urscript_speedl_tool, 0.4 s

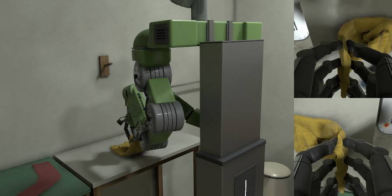R -15 467 1361, -22 97 10, 58 21 -78, 1, tips 19 -10 146, 18 7 144, -18 8 145, -18 -9 145. L -85 466 1309, -3 97 24, -59 -22 78, 1, tips 19 10 144, 18 -7 143, -18 -8 143, -18 9 144. Base. Camera 579, -1 20 98, 100 4 0

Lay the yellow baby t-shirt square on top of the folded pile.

speedl(in_tool([-0.005, -0.093, -0.021, -0.22, 0.00, 0.10]), a=5) # right
rq_move(255) # right
set_thumb([0.000, 0.000, 0.000]) # right
set_index([0.000, 0.000, 0.000]) # right
set_middle([0.000, 0.000, 0.000]) # right
set_ring([0.000, 0.000, 0.000]) # right
speedl(in_tool([0.002, 0.096, -0.020, 0.24, 0.00, 0.04]), a=5) # left
rq_move(255) # left
set_thumb([0.000, 0.000, 0.000]) # left
set_index([0.000, 0.000, 0.000]) # left
set_middle([0.000, 0.000, 0.000]) # left
set_ring([0.000, 0.000, 0.000]) # left
set_base([0.000, 0.000, 0.000])
